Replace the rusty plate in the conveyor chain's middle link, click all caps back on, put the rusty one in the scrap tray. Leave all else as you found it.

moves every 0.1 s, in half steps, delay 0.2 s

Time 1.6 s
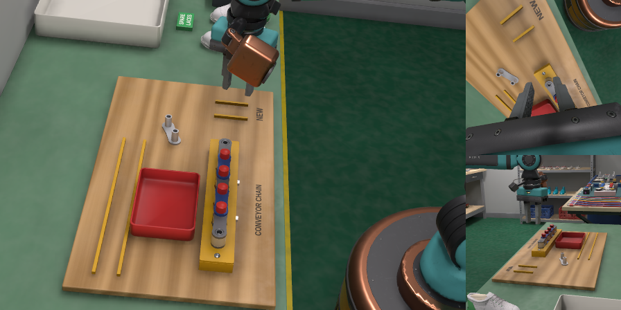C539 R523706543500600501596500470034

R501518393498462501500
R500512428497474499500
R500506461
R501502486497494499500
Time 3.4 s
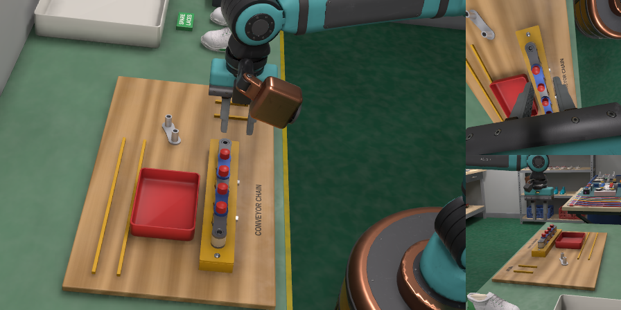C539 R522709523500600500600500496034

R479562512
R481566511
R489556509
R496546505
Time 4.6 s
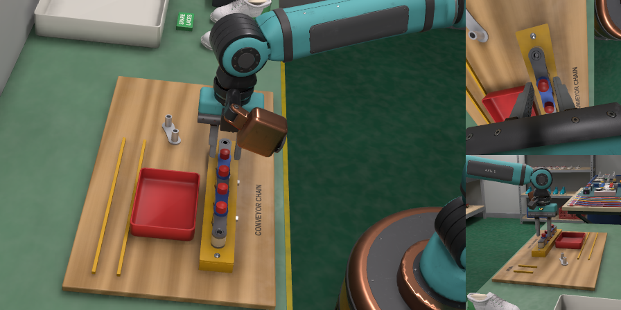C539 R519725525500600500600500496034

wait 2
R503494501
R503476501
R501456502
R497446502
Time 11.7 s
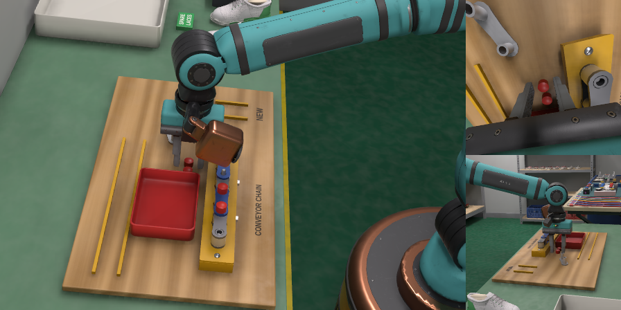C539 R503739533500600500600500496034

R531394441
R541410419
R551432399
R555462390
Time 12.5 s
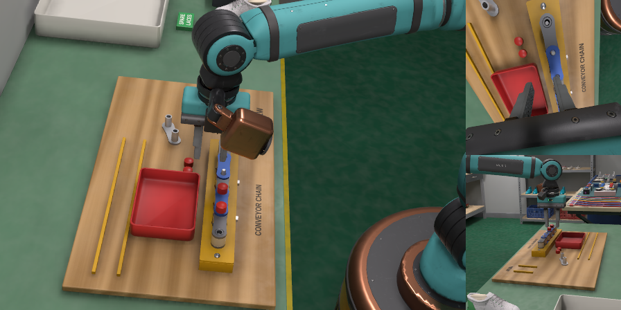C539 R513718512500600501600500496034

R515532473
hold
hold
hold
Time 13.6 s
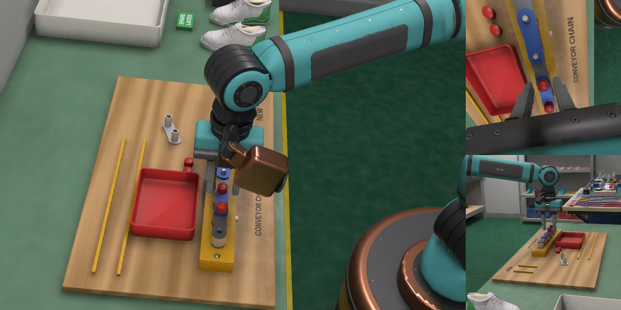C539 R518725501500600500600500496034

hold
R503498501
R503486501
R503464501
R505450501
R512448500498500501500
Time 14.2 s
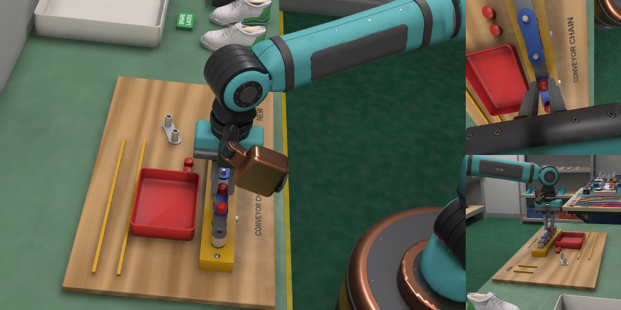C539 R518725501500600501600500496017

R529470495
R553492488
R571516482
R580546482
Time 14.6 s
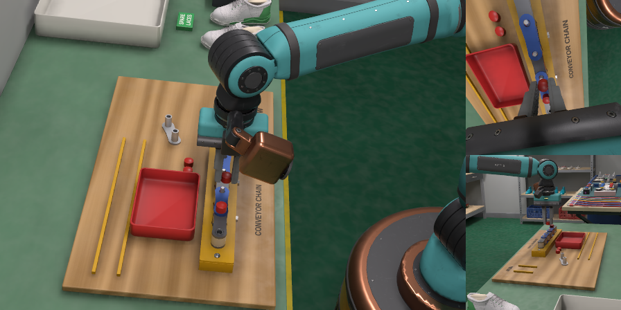C539 R519718501500600500600500496017

R569578483
R551606489499500498500
R531604494
R517578497
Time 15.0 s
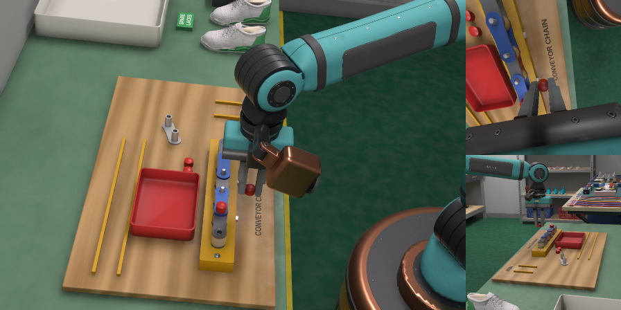C539 R532726497499600500600501496017

R507544500
hold
hold
hold
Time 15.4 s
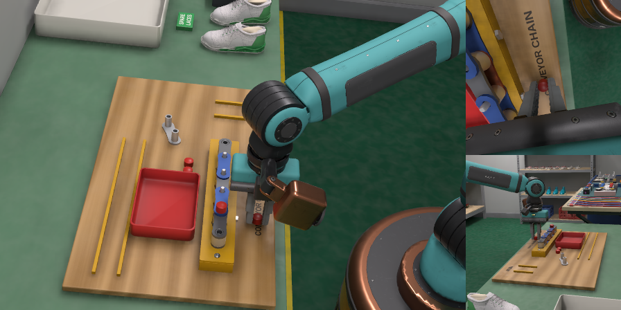C539 R534738497500600500600500496017

hold
R503498501500500500517
hold
hold
hold
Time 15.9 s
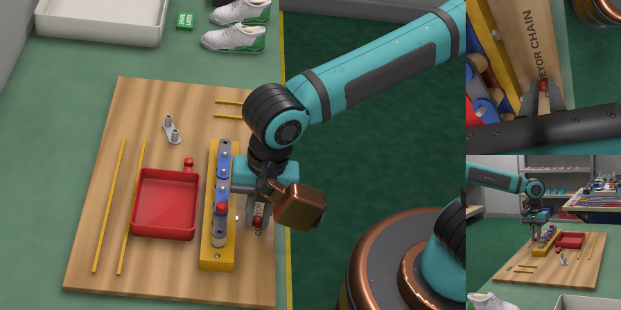C539 R534739497500600500600500496031

R501494502
R501486502
R497460499
R491422496
R475396489
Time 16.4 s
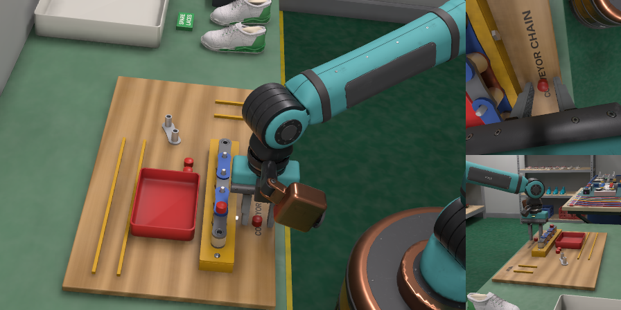C539 R535739497500600500600500496034

R457394481
R440418472
R428452467
R431490468
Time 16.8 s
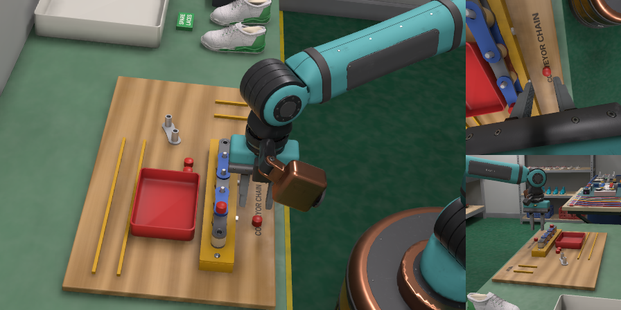C539 R530723495500600500600500496034

R444526475
R462540482
R481530490
hold
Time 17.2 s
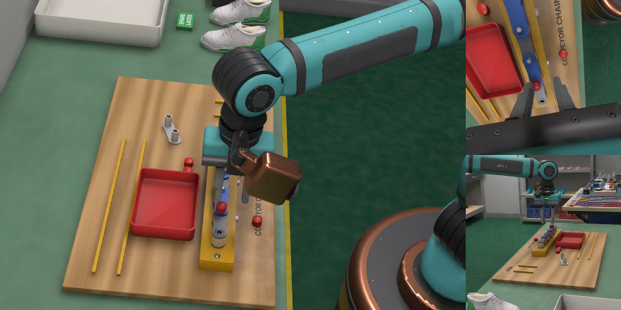C539 R520721490501600500600499496034

hold
R501498502
hold
hold
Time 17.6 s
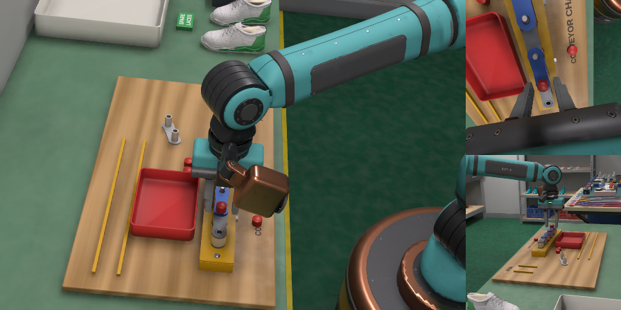C539 R517725489500600500600500496034

hold
R501496502500500500466
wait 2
R503498501
R503486501
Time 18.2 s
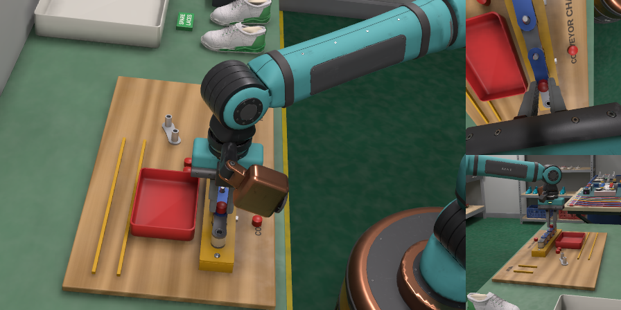C539 R517725489500600500600500496017

R503464501
R499450498
R493444492
R474470478
R447492456
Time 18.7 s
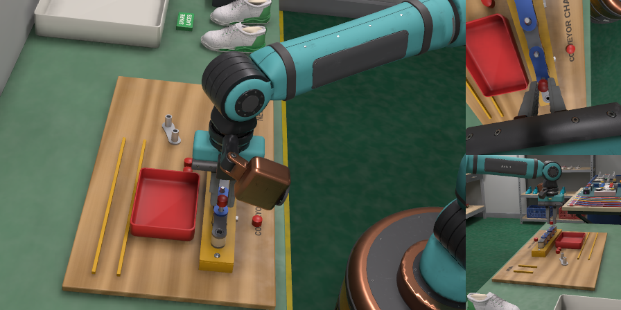C539 R517719489500600500600500496017

R428518440
R423548434
R435580443
R453606458
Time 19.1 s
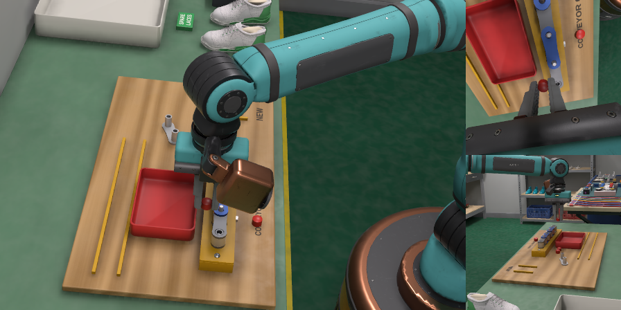C539 R507721480501600500600499496017

R473604474
R489578488
R496544498
R501516502
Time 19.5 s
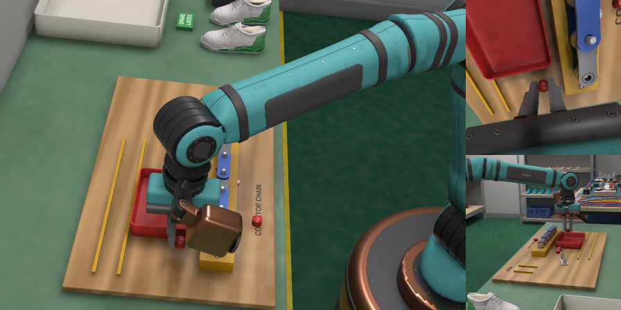C539 R501735475501600500600499496017

hold
hold
hold
R501498502500500500517
hold
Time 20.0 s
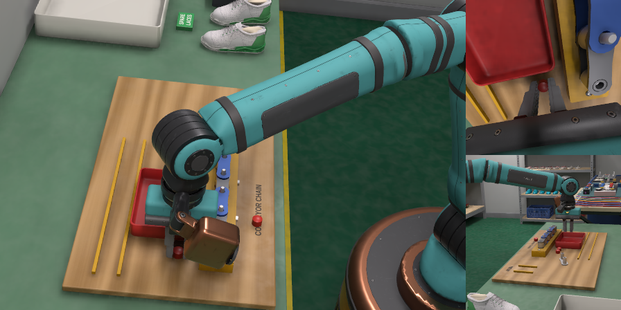C539 R501739475500600500600500496017

hold
hold
R503494501
R503486501
R505464504
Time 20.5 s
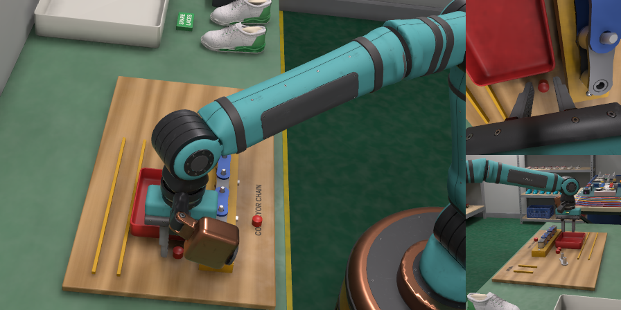C539 R501739475500600500600500496034

R508434509
R517414522
R531410538
R545422555
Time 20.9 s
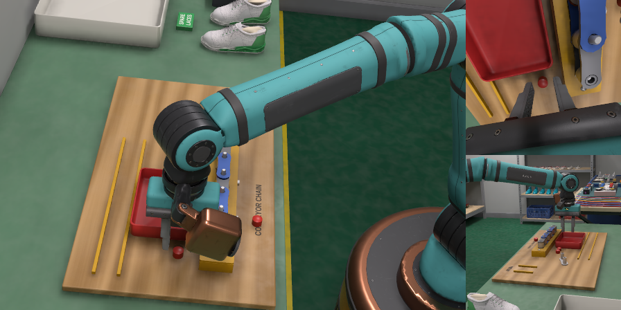C539 R502731476500600500600500496034

R558440568
R563464577
R564486579
R555508568500500500500
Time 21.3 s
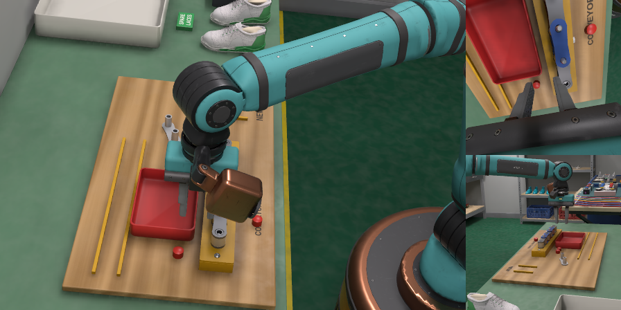C539 R510721485500600500600500497034

R541522548
R526530529
R513530515
R506522506
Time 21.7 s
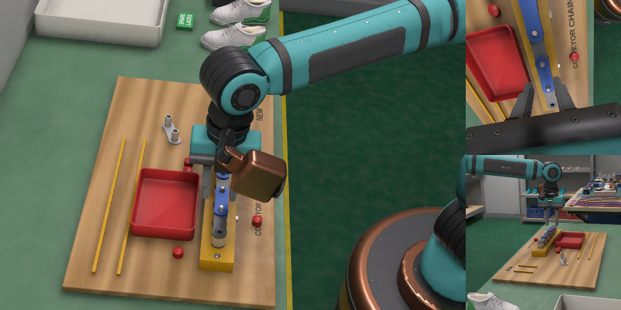C539 R517723494500600499600500497034

hold
hold
hold
hold
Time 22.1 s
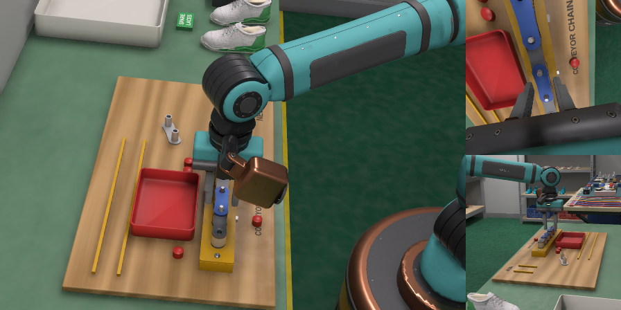C539 R518726495500600500600500497034

R501498502500500500466
hold
hold
hold
R503488501
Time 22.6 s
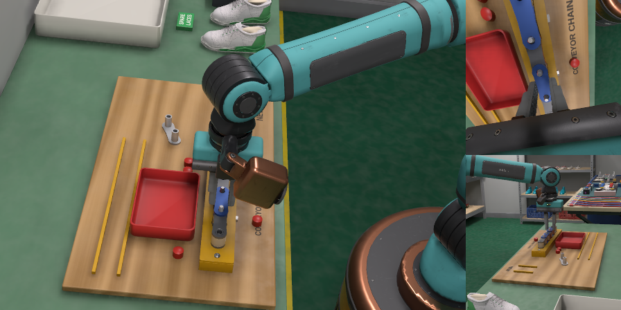C539 R518726495500600500600500497021

R503470501
R505458497
R510458494
R527472482
R551488464
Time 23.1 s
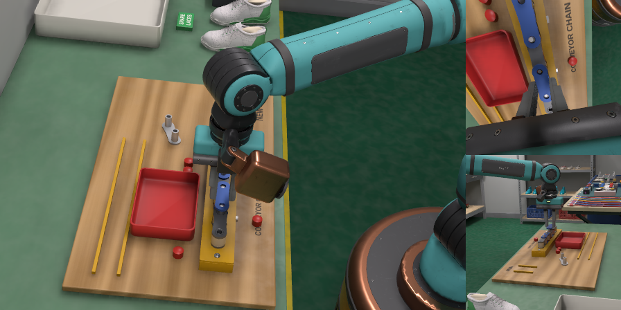C539 R518722495500600500600500497021

R570510448
R578536443
R569568451
R552596463
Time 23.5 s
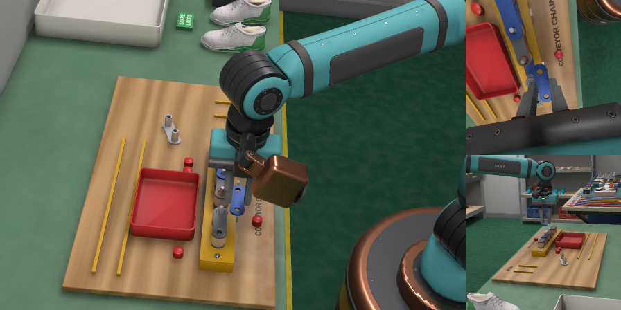C539 R525721489500600500600500496021

R533596477
R517574490
R508542498
hold
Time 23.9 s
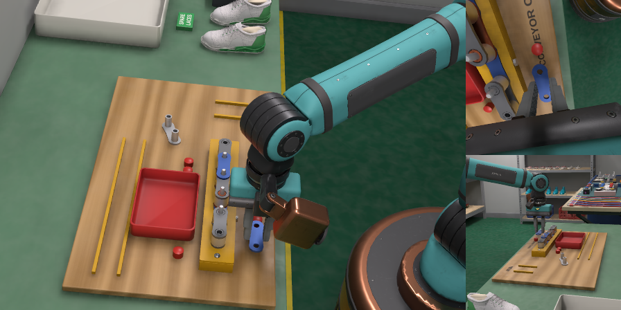C539 R534737483500600500600500497021

R503504501
hold
hold
R501498502500500500513
hold
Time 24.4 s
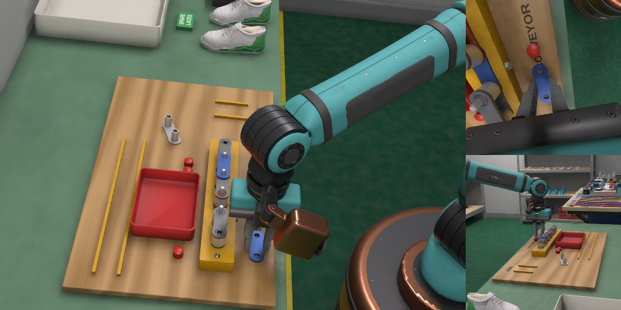C539 R534740482500600500600500497021

hold
hold
R503492501
R502484499
R498462508
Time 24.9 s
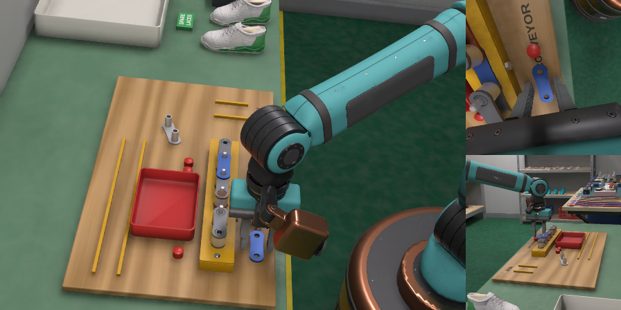C539 R534740483500600500600500497034

R491434524
R481416550
R469414575
R460430599
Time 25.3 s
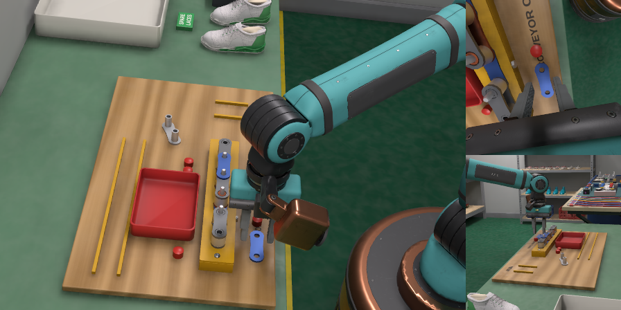C539 R533733484500600500600500497034

R453448615
R449468624
R446486626
R454504612
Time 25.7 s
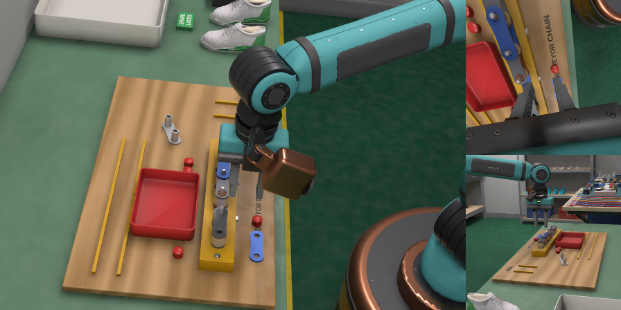C539 R526722502500600499600500497034

R466518584
R480524553
R492526526
R497522511
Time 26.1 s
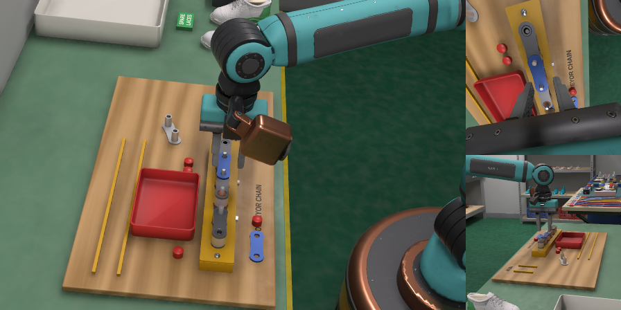C539 R519723517500600499600499497034

hold
hold
R502500499
hold
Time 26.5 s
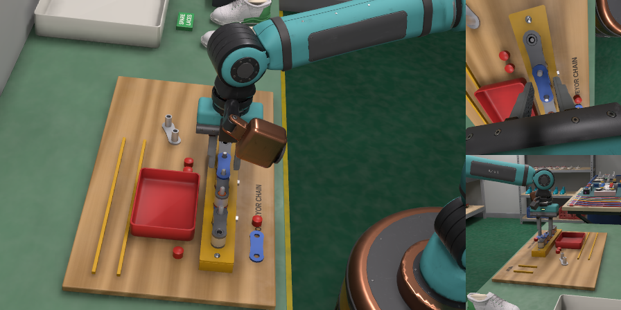C539 R518727519500600500600500497034

hold
hold
R503498501500500500466
hold
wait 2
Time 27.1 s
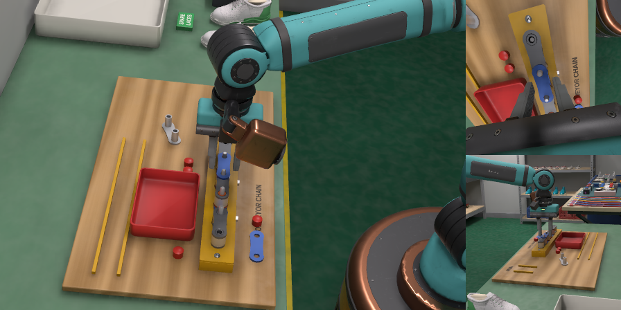C539 R519727519500600500600500497023

R502494499
R502478499
R503462501
R508456507
R518462515
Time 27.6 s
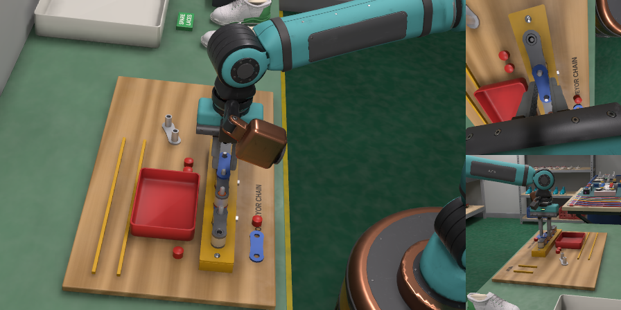C539 R518725519500600500600500496021

R542480536
R564496555
R580524567
R580550567
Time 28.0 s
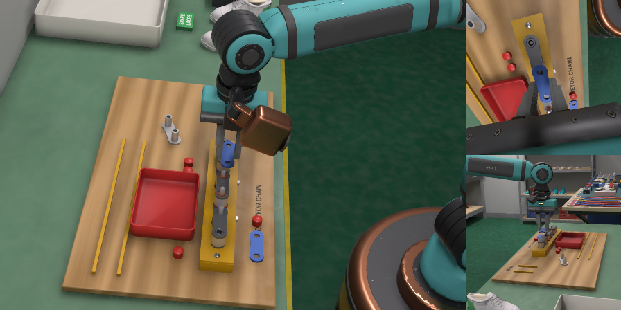C539 R521721521500600500600500497021

R562584552
R545600539
R525588520
R512560509
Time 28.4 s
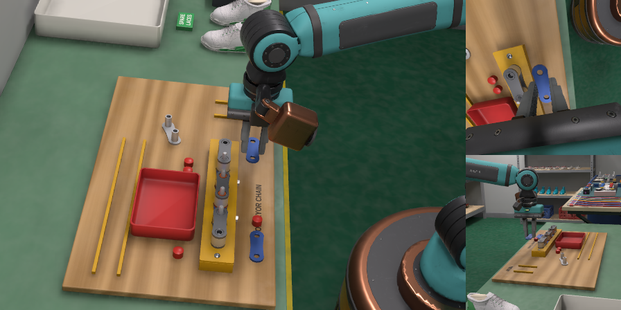C539 R534729532500600500600500497021

R506528503
R503510501
hold
hold
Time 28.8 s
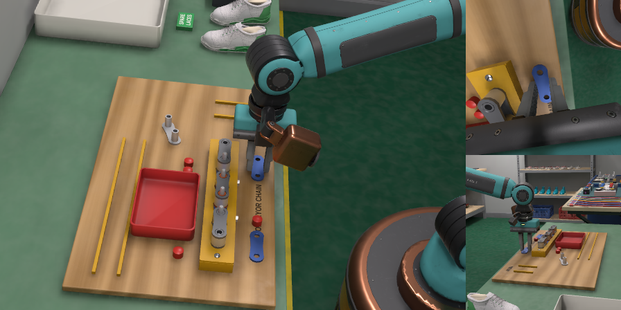C539 R536739533500600500600500497021

R500498500501500502513
hold
hold
R503498501
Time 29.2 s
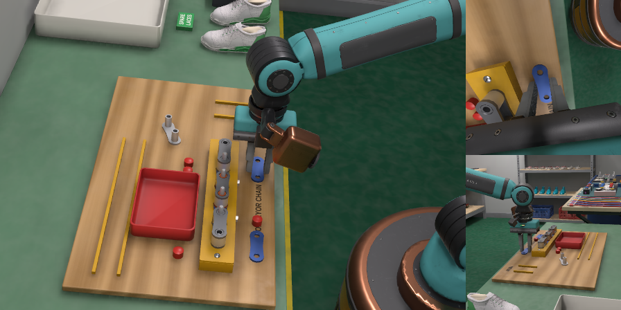C539 R536740533500600500600500497033

R503496501
R503488501
R502474499
R495446491
R488422479
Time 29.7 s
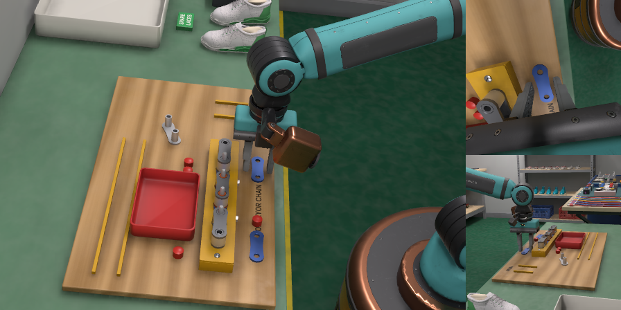C539 R536738533500600500600500497034

R473412458
R462420439
R450438421
R441456409
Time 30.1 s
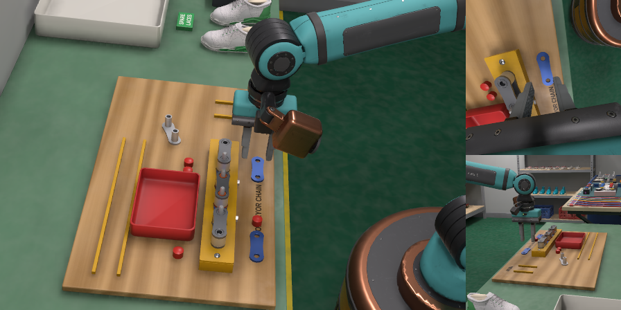C539 R532726528500600500600500497034

R438480404
R440500408
R454518427
R471528450
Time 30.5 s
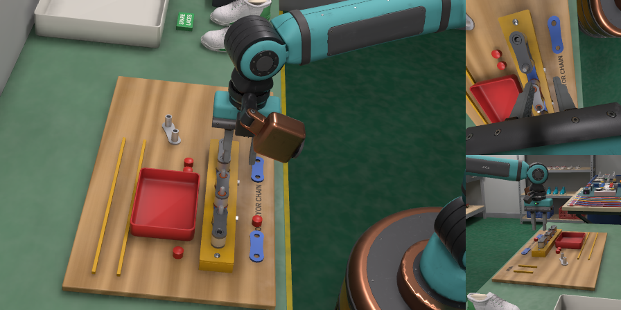C539 R523721515500600501600500496034

R485530474
R496526489498500501500
R499518498
hold
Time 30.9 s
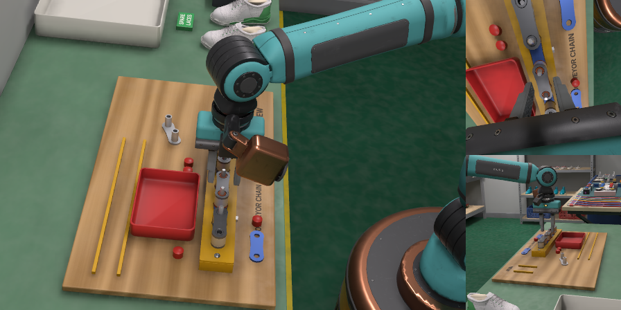C539 R518726507500600500600500496034

hold
hold
hold
R502498499500500500466
hold
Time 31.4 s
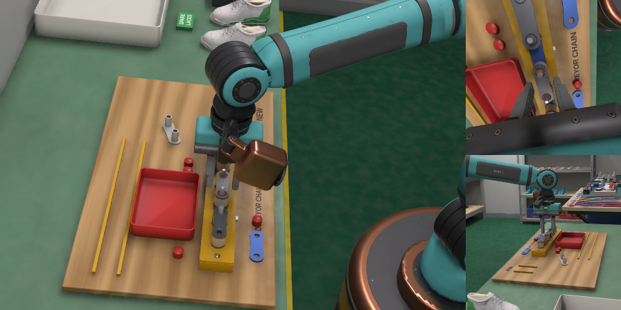C539 R518728507500600500600500496034

hold
hold
R503486501
R503464501
R495450507
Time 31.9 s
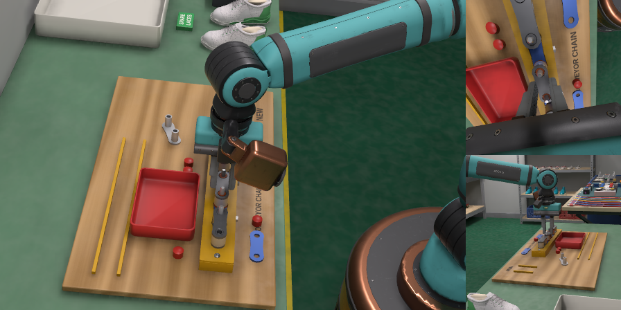C539 R518727507500600500600500496021

R481450520
R459464542
R435480563
R417496580
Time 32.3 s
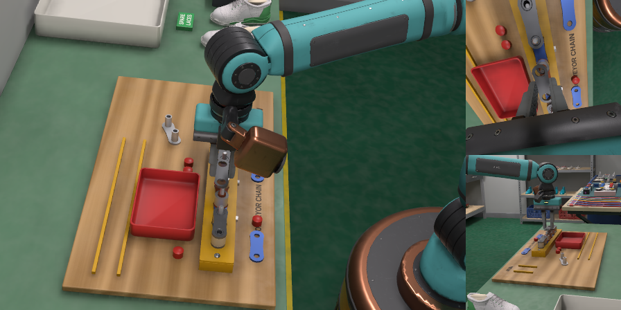C539 R516720509500600500600500496021

R407510588
R410530589
R416548583
R431570569
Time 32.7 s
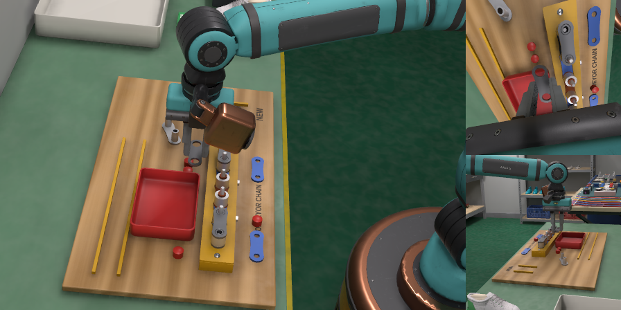C539 R501721522500600500600500496021

R448588551
R468586532
R487566517
R497540506
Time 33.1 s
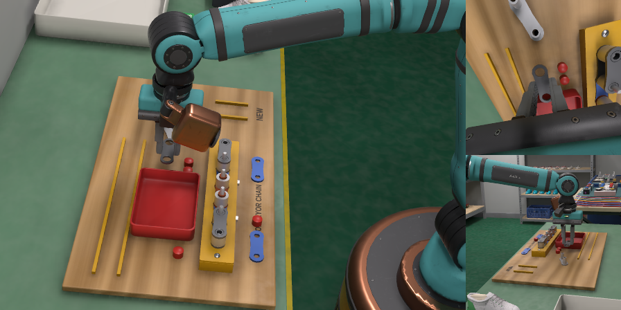C539 R492732531500600500600500496021

hold
hold
hold
hold
